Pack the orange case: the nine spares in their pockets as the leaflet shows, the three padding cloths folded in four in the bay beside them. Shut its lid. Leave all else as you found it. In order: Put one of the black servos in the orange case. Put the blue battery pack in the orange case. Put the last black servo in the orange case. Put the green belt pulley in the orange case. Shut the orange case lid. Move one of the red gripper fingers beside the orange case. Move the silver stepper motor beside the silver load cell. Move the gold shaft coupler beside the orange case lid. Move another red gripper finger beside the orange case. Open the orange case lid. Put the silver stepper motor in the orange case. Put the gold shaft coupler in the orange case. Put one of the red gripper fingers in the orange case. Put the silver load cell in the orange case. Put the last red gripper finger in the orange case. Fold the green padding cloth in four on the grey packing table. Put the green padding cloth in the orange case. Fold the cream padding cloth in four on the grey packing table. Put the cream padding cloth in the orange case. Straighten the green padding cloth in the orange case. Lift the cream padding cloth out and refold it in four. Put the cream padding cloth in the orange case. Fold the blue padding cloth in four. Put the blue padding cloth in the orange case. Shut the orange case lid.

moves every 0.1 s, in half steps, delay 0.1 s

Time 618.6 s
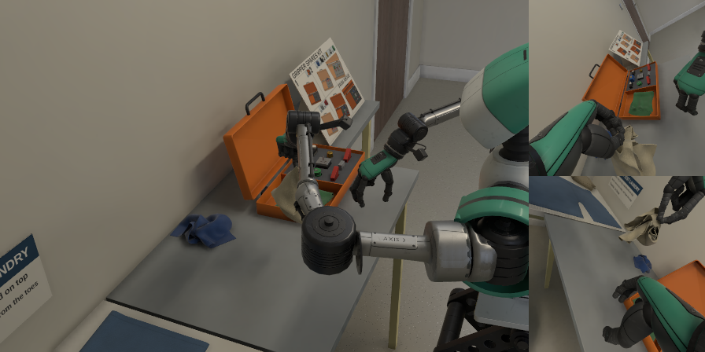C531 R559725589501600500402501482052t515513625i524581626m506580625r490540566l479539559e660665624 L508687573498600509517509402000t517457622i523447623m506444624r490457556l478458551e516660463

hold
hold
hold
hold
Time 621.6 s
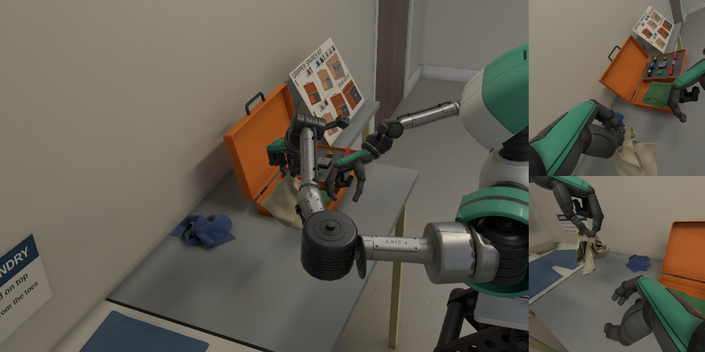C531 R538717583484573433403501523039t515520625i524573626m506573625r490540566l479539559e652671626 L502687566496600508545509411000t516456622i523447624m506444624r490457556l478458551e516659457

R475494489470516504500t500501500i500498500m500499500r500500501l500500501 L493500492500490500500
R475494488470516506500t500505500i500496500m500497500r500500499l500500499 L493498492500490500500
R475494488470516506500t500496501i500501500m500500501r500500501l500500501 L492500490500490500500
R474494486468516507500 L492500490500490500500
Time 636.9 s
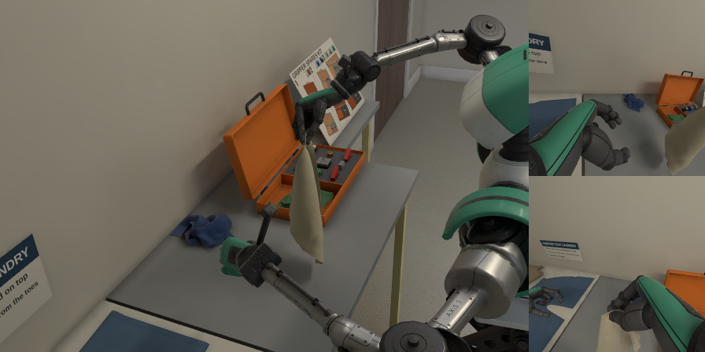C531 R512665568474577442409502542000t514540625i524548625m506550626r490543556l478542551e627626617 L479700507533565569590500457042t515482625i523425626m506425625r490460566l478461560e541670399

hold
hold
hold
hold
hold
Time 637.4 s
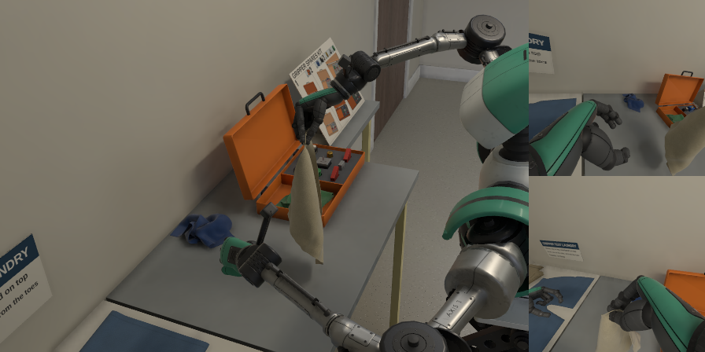C531 R512665568474577442409502542000t514540625i524548625m506550626r490543556l478542551e627626617 L479700507533565569590500457042t515482625i523425626m506425625r490460566l478461560e541670399

hold
hold
hold
hold
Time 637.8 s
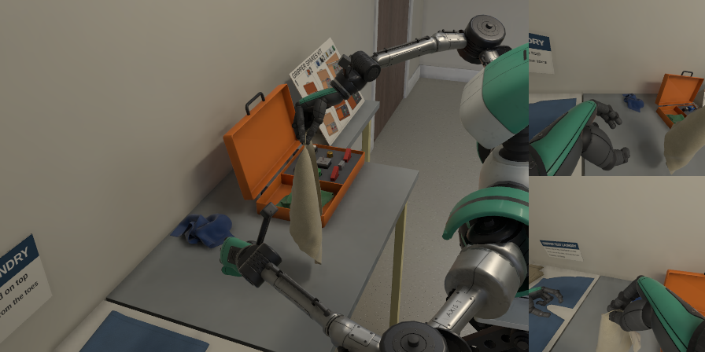C531 R512665568474577442409502542000t514540625i524548625m506550626r490543556l478542551e627626617 L479700507533565569590500457042t515482625i523425626m506425625r490460566l478461560e541670399

hold
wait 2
R502500499501496502500
R502500499503492503500e499516509 L500502500502502499500
R501500497504486505500 L500502500502504499500
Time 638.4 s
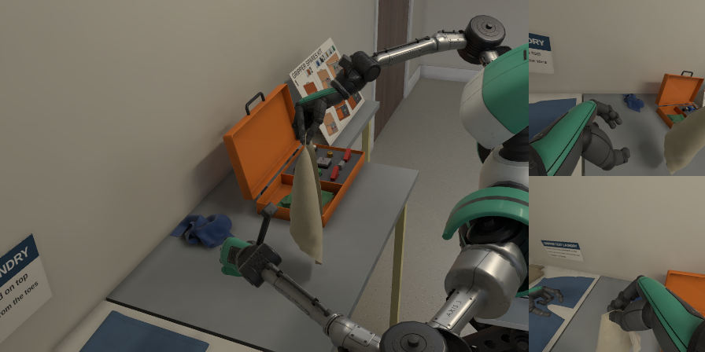C531 R512665568475577442409501541000t514540625i524548625m506550626r490543556l478542551e627627617 L479700507533564569590500457042t515482625i523425626m506425625r490460566l478461560e541670399

R499498496506482504500 L498504501502506499500
R500498494506476506500 L498502501503508497500
R500498494507472508500 L496504501503510497500
R500498494507470508500 L496506501503510497500
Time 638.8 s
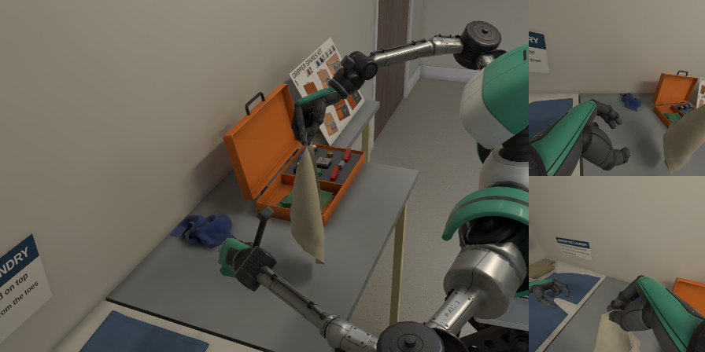C531 R512665567480579442404496527000t514540625i524548625m506550626r490543556l478542551e625631619 L478700507537563569588499453042t515482625i523425626m506425625r490460566l478461560e540671400

R500498494509470508500 L497506503504510499500
R502498493509470508500 L498504501504510499500
R501498491509470508500 L498504501504508499500
R501498491509468508500 L498504501503508497500
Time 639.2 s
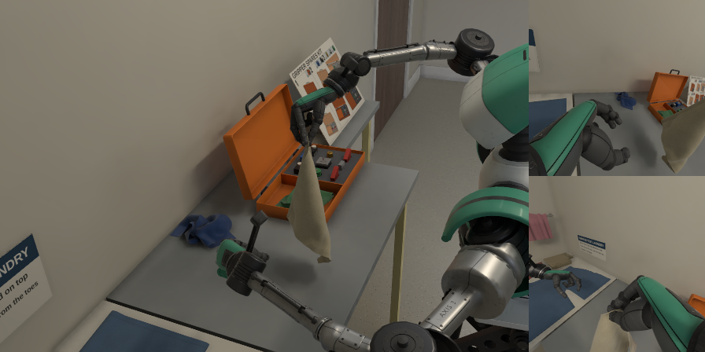C531 R512665566488581443401490506000t514540625i524548625m506550626r490543556l478542551e622636621 L478701507543561567584500447042t515482625i523425626m506425625r490460566l478461560e538673402

R501498491507468508500 L496504501503510497500
R500498494507470508500 L496504501504510499500
R499500492509470508500 L497504503504510499500
R501500491510470509500 L496504501504510499500
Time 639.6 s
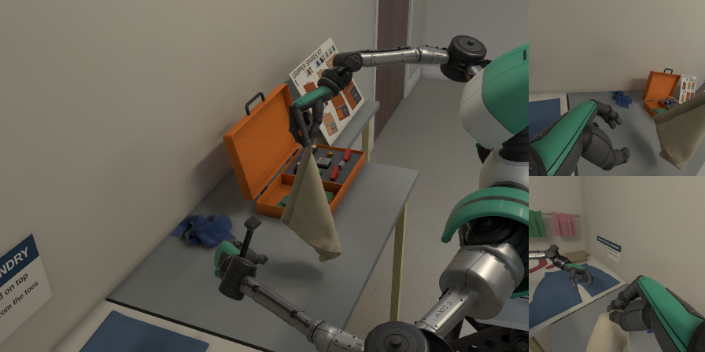C531 R513664564495584446402485484000t514540625i524548625m506550626r490543556l478542551e618640621 L478702507548558566581500441042t515482625i523425626m506425625r490460566l478461560e536675404

R501498491509470508500 L496506501503510497500e489502512
R501498491507470508500 L498506501503508497500
R501498491509470508500 L499504503504510499500
R502500493509470508500e476502491 L496504501504510499500
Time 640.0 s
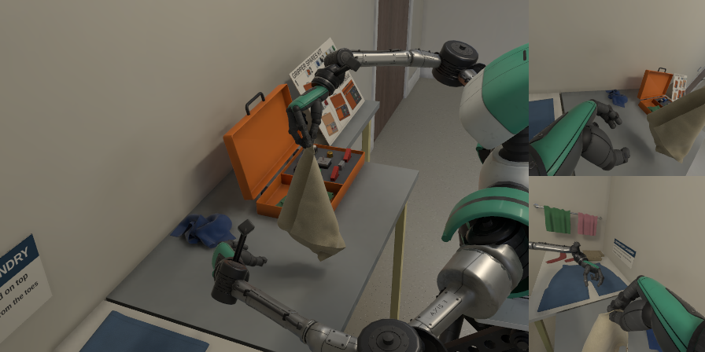C531 R513665562501587451409481463000t514541625i524548625m506550626r490543556l478542551e613643621 L477703508553556564577499436042t515482625i523425626m506425625r490460566l478461560e534676407

R501498491509470508500 L496504501503510497500
R501498491507470508500 L496504501503508497500
R501498491507470508500 L496506501504510499500
R501498491505470509500 L497506503503510497500
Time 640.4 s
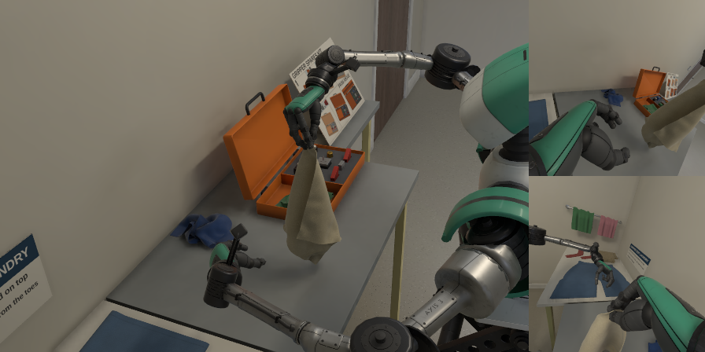C531 R513664561506590457420479444000t514541625i524548625m506550626r490543556l478542551e608644619 L477704508558553561572500431042t515482625i523425626m506425625r490460566l478461560e532677410

R501500491503470509500 L499506504503512497500
R501500491499470511500 L500506506501512497500
R502498493498470511500 L498506507501512497500
R504500492496470512500 L498506507501512497500
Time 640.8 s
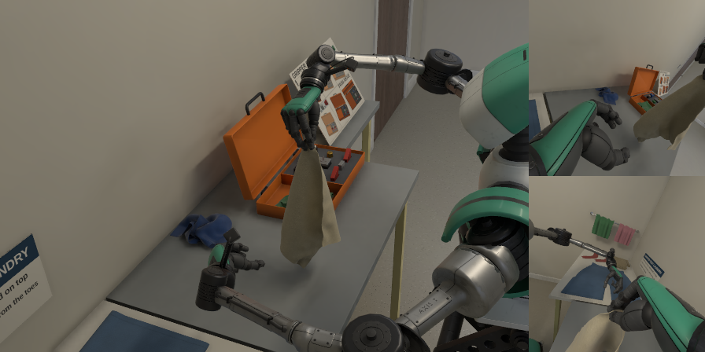C531 R514665559508591460435475428000t514541625i524548625m506550626r490543556l478542551e603646617 L477706509564551557567500425042t515482625i523425626m506425625r490460566l478461560e530680414

R504500492496470512500e473526490 L498506507503512497500
R504500492495468510500 L498506507503512497500
R502500493497470510500e464530483 L498508507501514497500
R502498493498470511500 L498508505501514497500
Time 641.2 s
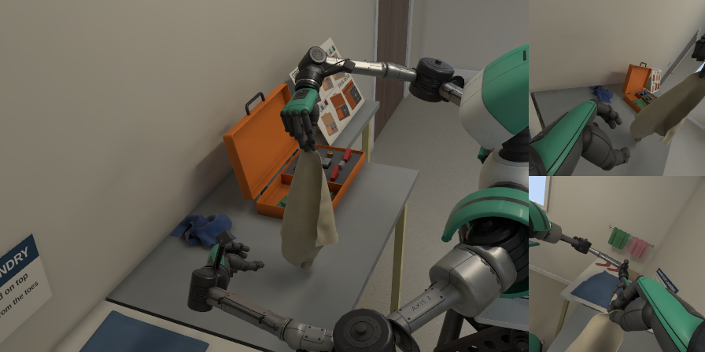C531 R514665558510591459455468417000t514540625i524548625m506550626r490543556l478542551e597651615 L476707510570549552560499420042t515482625i523425626m506425625r490460566l478461560e527682419

R502500493496470512500 L498508507501512497500
R502500493496470512500 L498508507501512497500
R501500491496470512500e466520476 L498506507502512499500
R501500491497470510500e465518472 L498508507501514497500
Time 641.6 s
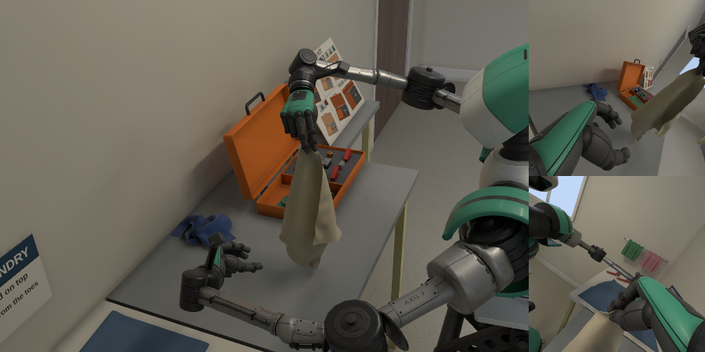C531 R514664556510591459476462411000t514540625i524548625m506550626r490543556l478542551e591655611 L476709511576547546552499415042t515482625i523425626m506425625r490460566l478461560e524683426

R502500493497470510500 L500508506503514497500
R504498492498470511500 L498506507503512497500
R504498492496468512500 L498506507501512497500
R503500490496468512500 L501508508501512497500
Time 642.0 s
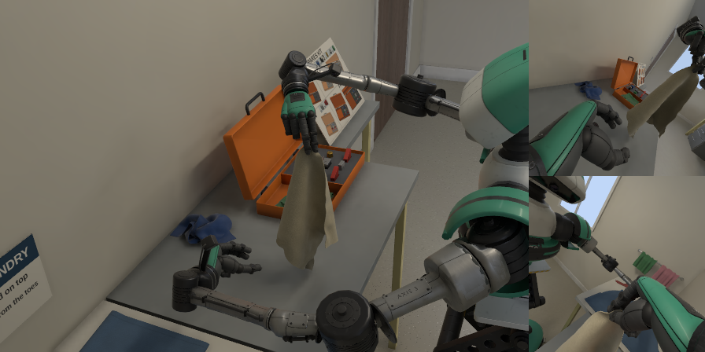C531 R515665555512591459498459409000t514540625i524548625m506550626r490543556l478542551e585657606 L476710512580544540544500410042t515482625i523425626m506425625r490460566l478461560e522684433

R501500491498470511500 L501508508501514497500
R502500493497474510500 L500506506501512497500
R502498493498478507500 L500504506501510497500
R502500495498484505500 L501504504502508499500
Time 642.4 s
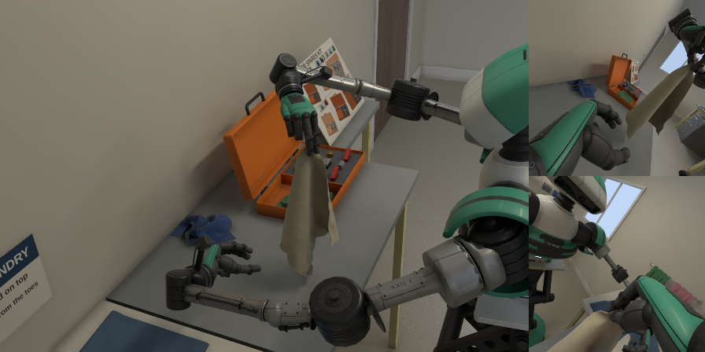C531 R515665553513590459519457412000t514540625i524548625m506550626r490543556l478542551e579657600 L476712514584542533537500407042t515482625i523425626m506425625r490460566l478461560e520684442

R502498495499488504500 L501502502
L500500500500502500500
hold
hold
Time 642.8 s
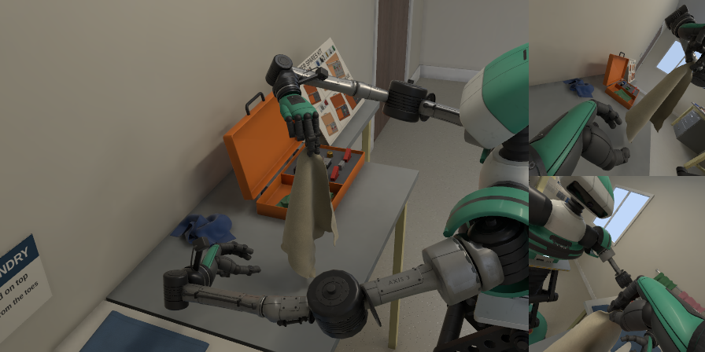C531 R515664553513590459526457413000t514540625i524548625m506550626r490543556l478542551e577656597 L476713514585542531534500406042t515482625i523425626m506425625r490460566l478461560e519684447

hold
hold
hold
hold
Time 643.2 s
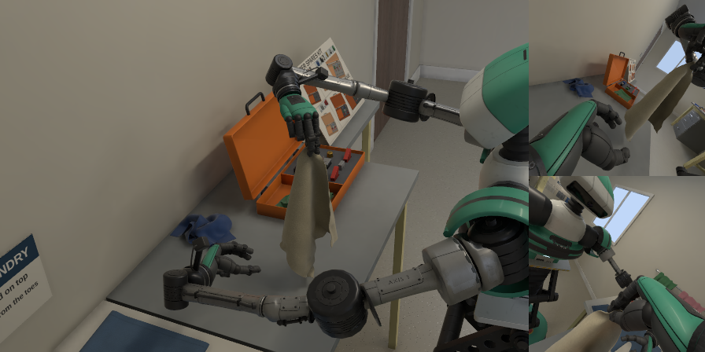C531 R515664553514590459526457413000t514540625i524548625m506550626r490543556l478542551e577656597 L476713514585542531534500406042t515482625i523425626m506425625r490460566l478461560e519684447

hold
hold
hold
hold
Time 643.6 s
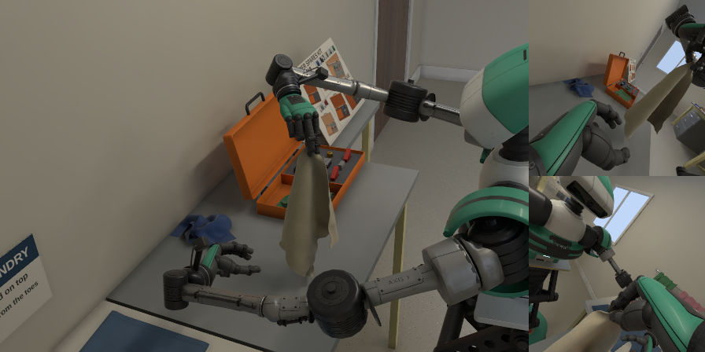C531 R515664553514590459526457413000t514540625i524548625m506550626r490543556l478542551e577656597 L476712514585542531534500406042t515482625i523425626m506425625r490460566l478461560e519684447

hold
hold
hold
hold
hold
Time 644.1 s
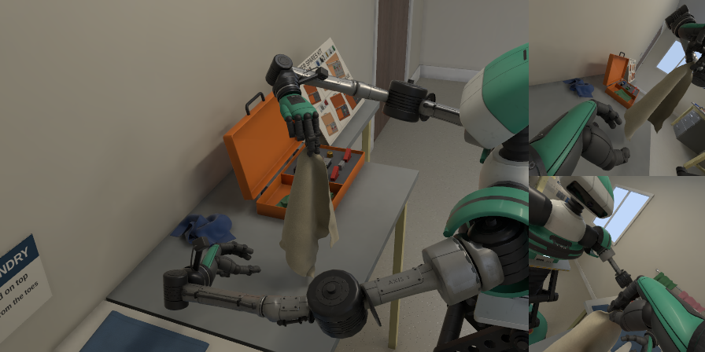C531 R515664553514590459526457413000t514540625i524548625m506550626r490543556l478542551e577656597 L476712514585542531534500406042t515482625i523425626m506425625r490460566l478461560e519684447

R500500500
hold
hold
hold
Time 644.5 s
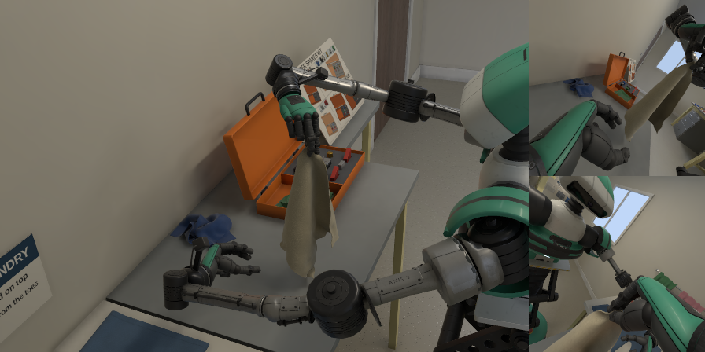C531 R515665553513590459526457413000t514540625i524548625m506550626r490543556l478542551e577656597 L476712514585542531534500406042t515482625i523425626m506425625r490460566l478461560e519684447

hold
hold
hold
hold
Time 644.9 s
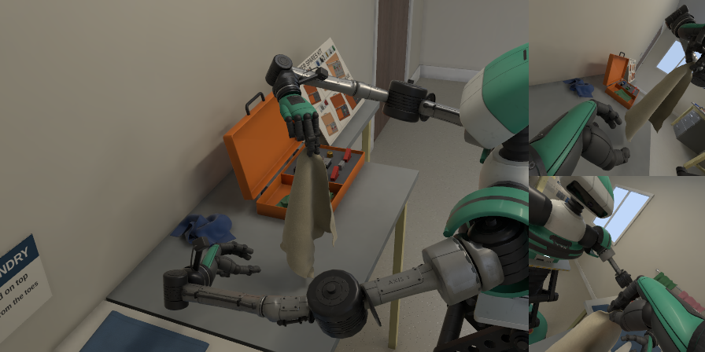C531 R515665553514590459526457413000t514540625i524548625m506550626r490543556l478542551e577656597 L476712514585542531534500406042t515482625i523425626m506425625r490460566l478461560e519684447

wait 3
Lt500499500i500502500
L504500499502496499500t500498499i500503499
L509502497503492497500t500492499i500505499m500503500r500500499l501500499
L521506493504486494500t500499500i500502500m500500501r500501500l501500500
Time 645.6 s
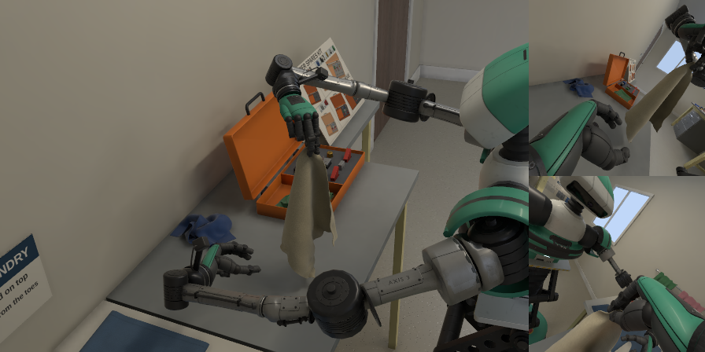C531 R515665553514590459526457413000t514540625i524548625m506550626r490543556l478542551e577656597 L476712514585542532535500406041t515481624i523427626m506425625r490460566l478461560e519684446

L528508490504480492500t500494500i500503500m500502500r500500499l501500499
L536508488506474492500t500502500i500498500m500501500r500500501l500501500e543532403
L542508486509470489500l500501500e554534403
L545510484509468489500l500500501e561530405
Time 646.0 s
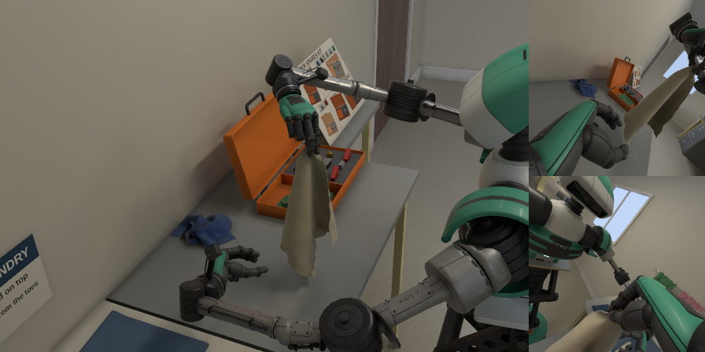C531 R515665553514590459526457413000t514540625i524548625m506550626r490543556l478542551e577656597 L481714513582537543546501411033t515476624i523430625m506427625r490460565l479461559e524689430

L544510487509468489500e562522415
L544510487509468489500l500499500e563516424
L544508487511468488500e563508430
L544510487510468486500e563502436
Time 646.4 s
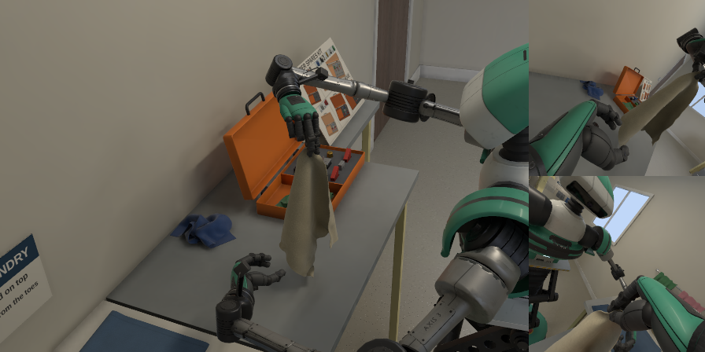C531 R515665553514590459526457413000t514540625i524548625m506550626r490543556l478542551e577657597 L489716511573528563565502424037t515479624i523427625m506427625r490460566l479461560e537694413

L545512491510470486500t500498500i500502500m500503500e562502445
L546514497511470488500i500501500m500501500r500500499e561506456
L547516503513470487500t500493499i500503499m500503499r500500498l500500498e562514464
L548518509514472485500t500501500i501500500m500501500r500500499l500501500e564530476
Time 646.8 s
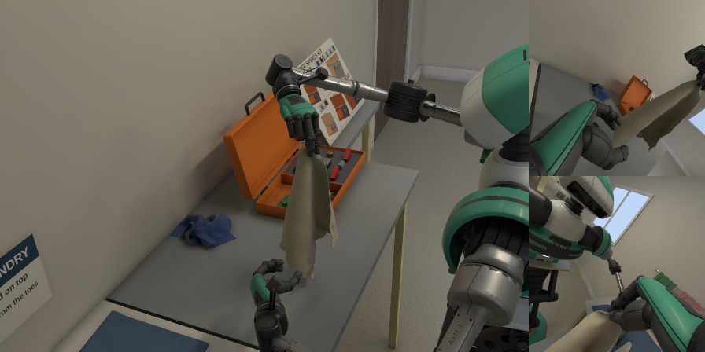C531 R515665553514590459526457413000t514540625i524548625m506550626r490543556l478542551e577656597 L498717509559518579580501440034t515478624i523428625m506429625r490460566l479461560e549694401

L547522514516474484500t500495500i500502500m500503500l500500499e568546487
L546520516516474486500t500502501i500500501m500500501r500500501l500500501e576558499
L546520516516472486500t500497500m500501500e587566508
L548520517516472486500t500502500m500499500e595570518
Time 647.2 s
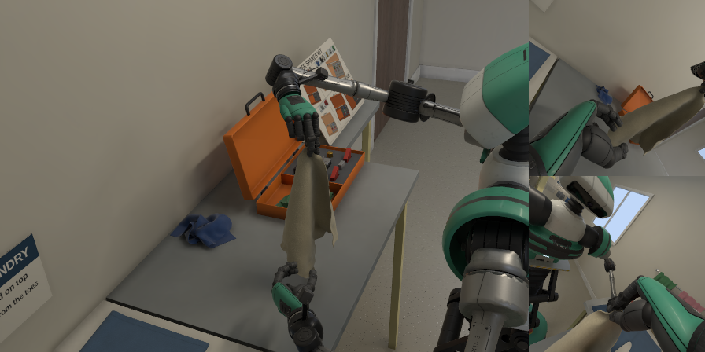C531 R515665553514590459526457413000t514540625i524548625m506550626r490543556l478542551e577656597 L506721512543504590590497457029t515474624i524430625m506431625r490460565l478461559e562702398

L548522517516472486500e601570529
L546520518516474486500e607564540
L544518519516474486500e612558550
L543516521516474486500e614550560
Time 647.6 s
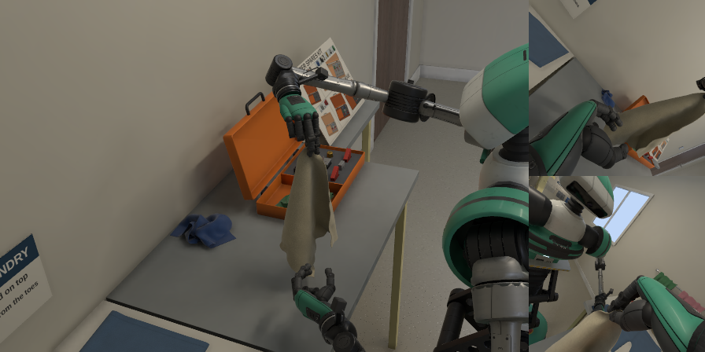C531 R515665553514590459526457413000t514540625i524548625m506550626r490543556l478542551e577657597 L515725516525491596596492474031t515476624i524430626m506430625r490460566l478461560e583715402

L542516524514476487500e607542567
L533510529511482490500e585530564
L524504532508486493500e560524558
L513496538505492496500e527518542
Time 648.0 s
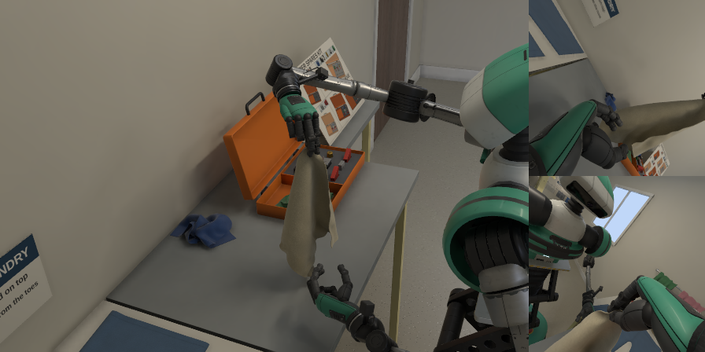C531 R516665553514590459526457413000t514540625i524548625m506550626r490543556l478542551e577657597 L523727520507480598598485489031t515476624i524430626m506430625r490460566l478461560e604724414

R500500500 L507494540
L502490537
L501494534500500500500
L502494525
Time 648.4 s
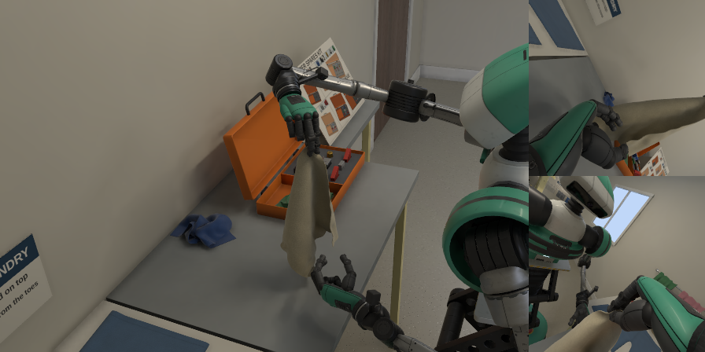C531 R515664553513590459526457413000t514540625i524548625m506550626r490543556l478542551e577656597 L525726528504477597598483493031t515476624i524430626m506430625r490460566l478461560e606727421

L501496516
hold
L501498502
L500498500
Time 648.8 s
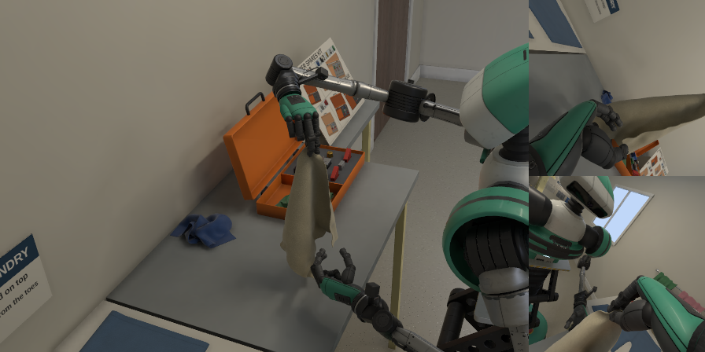C531 R515665553513590459526457413000t514540625i524548625m506550626r490543556l478542551e577656597 L525726532504477597598483493031t515476624i524430626m506430625r490460566l478461560e605728423

hold
L500500500
hold
hold
L501498510
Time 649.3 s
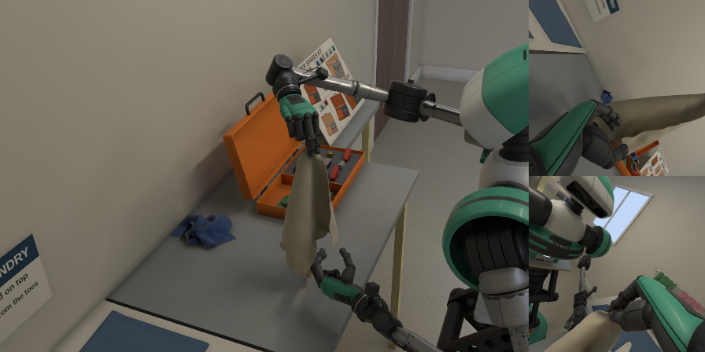C531 R515665553514590459526457413000t514540625i524548625m506550626r490543556l478542551e577656597 L525726532504477597598483493031t515476624i524430626m506430625r490460566l478461560e604728423

L501496521
L502494529
L501494527t500501500i500501500
L501492527t500500501
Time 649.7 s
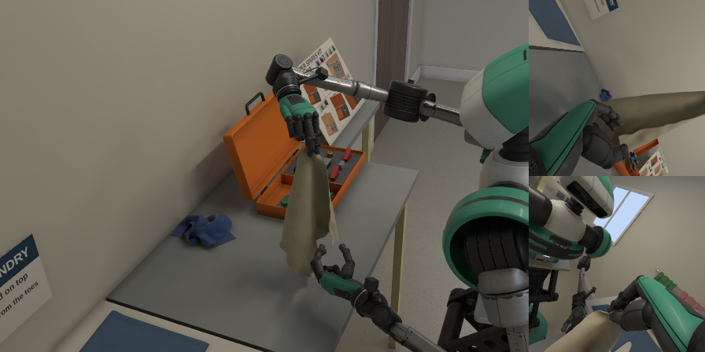C531 R515665553514590459526457413000t514540625i524548625m506550626r490543556l478542551e577656597 L525725536504477597598483493031t515476624i524430626m506430625r490460566l478461560e603729425

L500492525t500498500i500502500m500502500
L502494525t500496500i500502500
L501496521t500498500i500503500
L501498515t500499500i500502500
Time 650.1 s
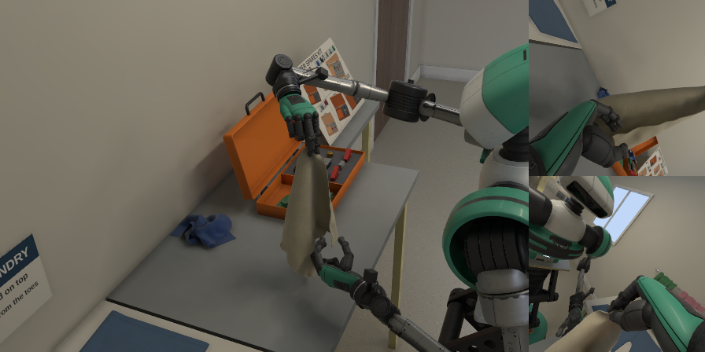C531 R515665553513590459526457413000t514540625i524548625m506550626r490543556l478542551e577656597 L525724541504477597598483493028t515474624i524432626m506432625r490460566l478461560e600731427

L501498508t500494499i500504499m500503499r500500499l501500499
L501500504t500499500i500501500m500501500r499500500l501500500
L501498502t500495499i500503499m500503499r500500499l501500499
Lt500500501i500500501m500501501r500500501l500500501
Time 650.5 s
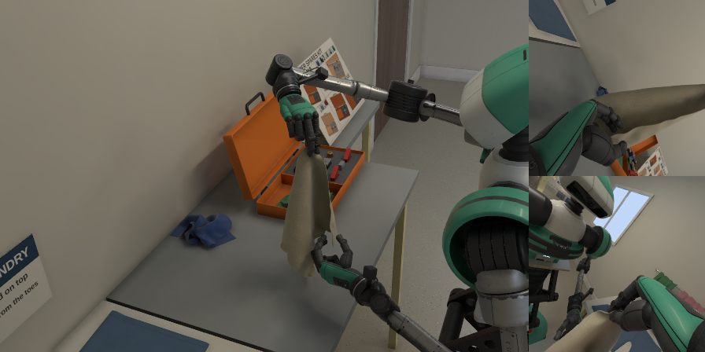C531 R515665553513590459526457413000t514540625i524548625m506550626r490543556l478542551e577656597 L525724543503477597598483493022t515471624i524435625m506434625r490460566l479461559e599732428

Lt500498500i500501500m500501500r501500500l500501500
Lt500493498i500503499m500503499r500500498l500500498
Lt500497500i500504500m500504500r499500500l501500500
Lt500497500i500502500m500502500r499500500l500499500
Lt500503501i500500501m500500501r500500502l500500502
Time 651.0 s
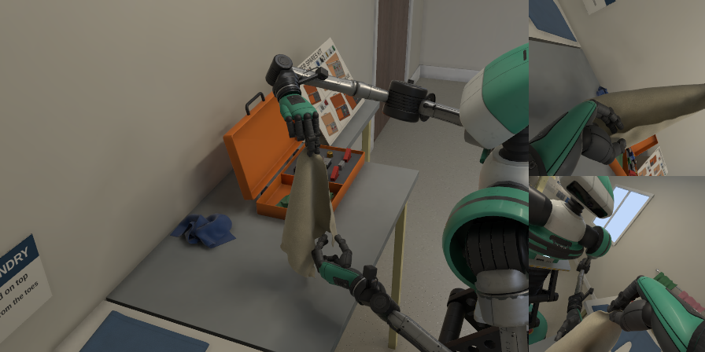C531 R515665553514590459526457413000t514540625i524548625m506550626r490543556l478542551e577656597 L525723543504477597598483493014t515466623i524438625m506437624r490460565l479461558e599732428

Lt499500500i500501500m500501500r500500501l500500501
Lt500494498i500504499m500504499r500500498l500500499
Lt500497500i500504500m500504500r500499500l501500500
Lt500501500i500501500m500499500r501500500
Lt500498500i500502500m500501500r501500500l501500500
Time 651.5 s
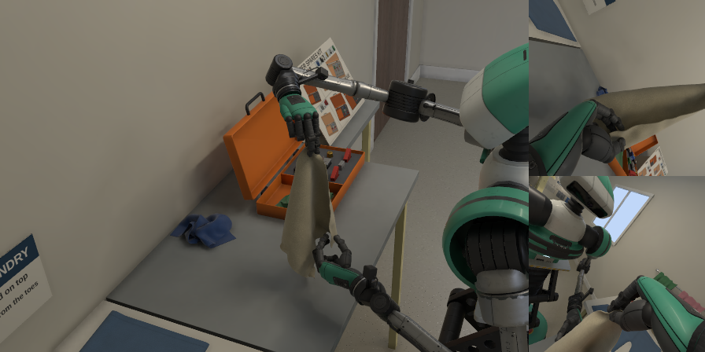C531 R515665553514590459526457413000t514540625i524548625m506550626r490543556l478542551e577656597 L525723543504477597598483493008t515463623i524441625m506440624r490460565l478461559e599732428

Lt500501501i500501500m500501500r500500501l500500501
Lt500499500m500501500r499500500l499500500
Lt501494498i499504499m500504499r499500498l500500498
Lt501500500i500501500m500500501r499500500l501500500
Lt500496499i500502499m500502499r500500499l501500499
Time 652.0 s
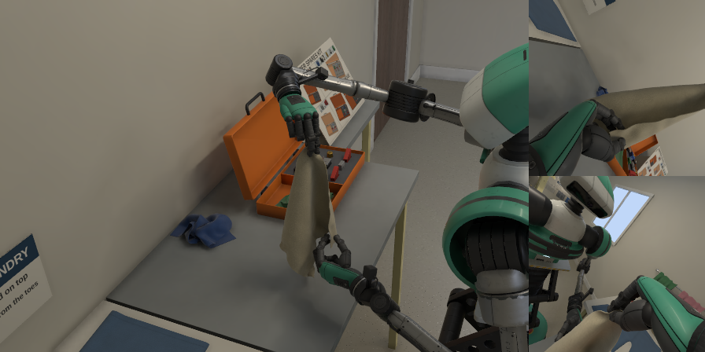C531 R515665553514590459526457413000t514540625i524548625m506550626r490543556l478542551e577656597 L525723543504477597598483493006t515463623i523443625m506441625r490460566l478461559e599732428

Lt499504502i501500501m500500501r500500501l500500501
Lt499499501i500503500m500504500
hold
Lt500496500i500505500m500505500
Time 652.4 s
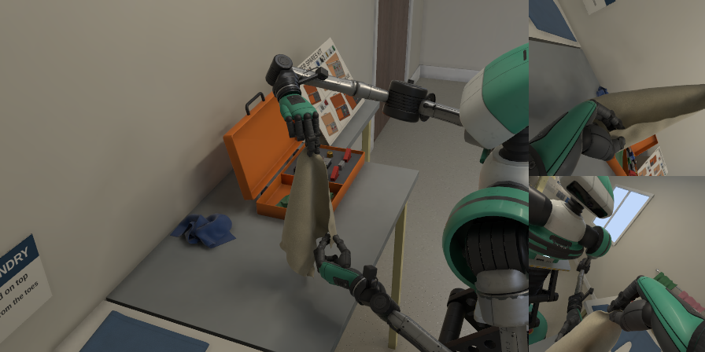C531 R515665553513590459526457413000t514540625i524548625m506550626r490543556l478542551e577656597 L525723543504477597598483493004t515463624i524445625m506443625r490460565l478461559e599732428

Lt500496500i500504500m500505500
Lt500496500i500504500m500505500
Lt500495500i500505499m500505500
Lt500493500m500506500
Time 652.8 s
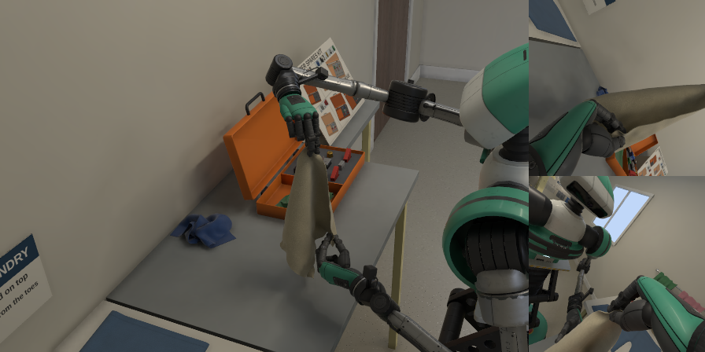C531 R515665553514590459526457413000t514540625i524548625m506550626r490543556l478542551e577656597 L525723543504477597598483493000t515461625i524449626m507448626r490460566l478461559e599732428

Lt500494499i499502500m500503499
Lt501487496i498506498m499507496r500500499l501500499
Lt502479493i497509496m498511494r500500497l501500497
Lt502476492i497510496m498512494
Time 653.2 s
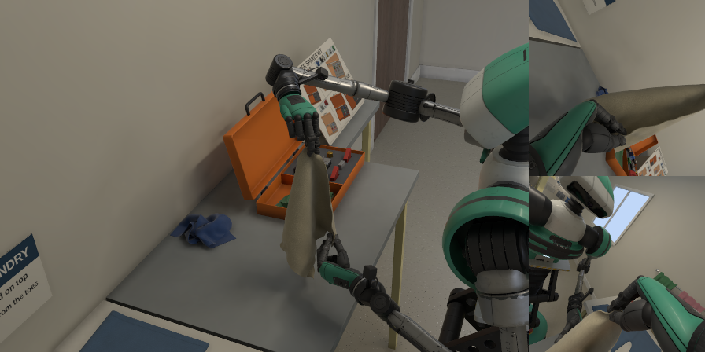C531 R515665553514590459526457413000t514540625i524548625m506550626r490543556l478542551e577656597 L525723543504477597598483493000t515461626i524451625m507449627r490460566l478461559e599732428

Lr500500497
Lr500500497l501499498
Ll501499498
Lr500500497l500500498
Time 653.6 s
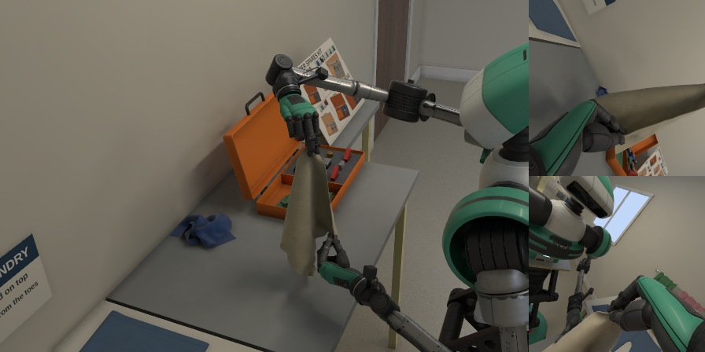C531 R515665553514590459526457413000t514540625i524548625m506550626r490543556l478542551e577656597 L525723543504477597598483493000t514459626i525452625m504451626r490460561l479460556e599732428

Lr500499497l500500498
Ll500500498
Lr500499498l500499498
Lr500499498l500499498
hold
Ll500499499
Lr500499499l500499499
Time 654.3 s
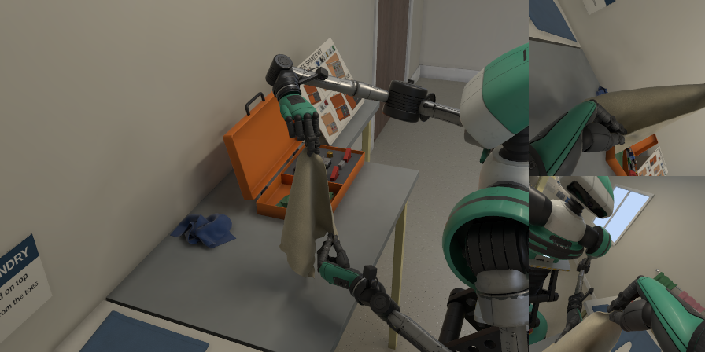C531 R515665553513590459526457413000t514540625i524548625m506550626r490543556l478542551e577656597 L525723543504477597598483493000t514459626i525452625m504451626r490459557l478459552e599732428

hold
L500500500r500499499e509500508
Le514502510
Le517502513
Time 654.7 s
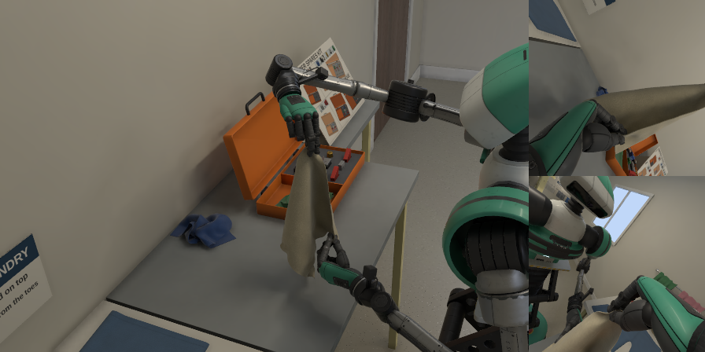C531 R515664553514590459526457413000t514540625i524548625m506550626r490543556l478542551e577656597 L525723543503477597598484493000t514459626i525452625m504451626r490458556l478458551e599732429

Le521502518
Le530502526
R501500502500502500500 L499498498e517502513
R503500501502506499500 L498498494498502501500e495500491
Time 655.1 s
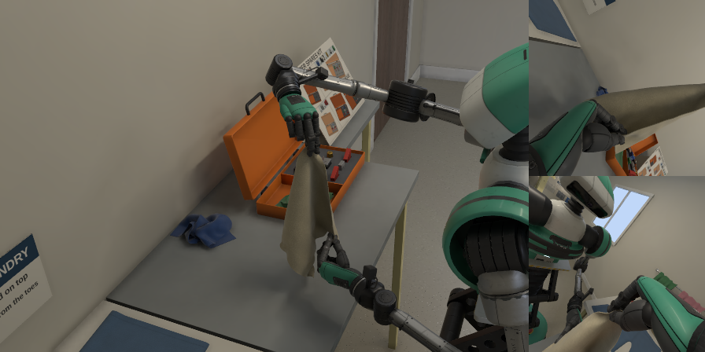C531 R515664553513590459526457413000t514540625i524548625m506550626r490543556l478542551e577656597 L525723543504477597598483493000t514459626i525452625m504451626r490458556l478458551e604732432

R503500503503514497500 L496496489494504502500e475494470
R503502503502520495500 L494492483491506503500e471492465
R506504506502526493500e533504540 L492488477489506506500e488494477
R507504508504528492500 L489488474489506506500
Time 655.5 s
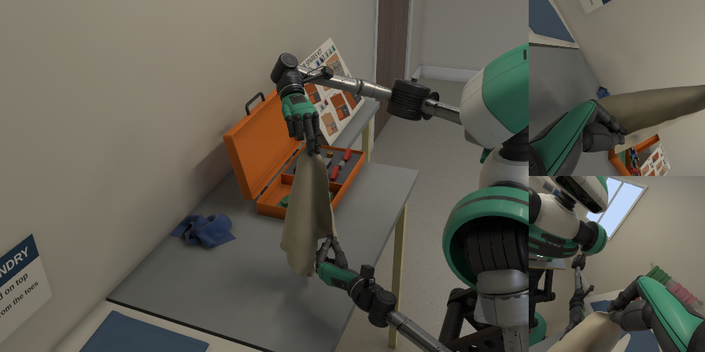C531 R516665553512591460515458410000t514540625i524548625m506550626r490543556l478542551e580657601 L524722540507482598598485490000t514459626i525452625m504451626r490458556l478458551e601731429

R507502508506530492500 L488488472489506506500
R507502508504532492500 L491486474489508506500
R506504506503532490500 L490486472487508506500
R506504506503532490500 L488486472487508506500
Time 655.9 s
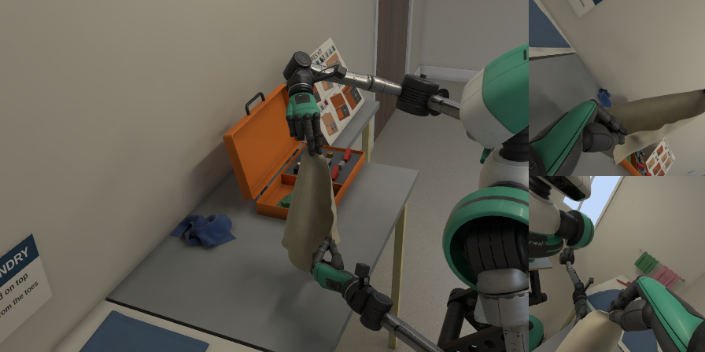C531 R517666555509592461493461408000t514540625i524548625m506550626r490543556l478542551e587658608 L522720535512489599598488487000t514459626i525452625m504451626r490458556l478458551e600730426

R508504506503532490500 L489488474487508506500
R509504508504532492500 L490484476487508506500
R508506510501532491500e544494529 L488482479487506506500
R508506512501532491500 L489480480486506509500e483496489
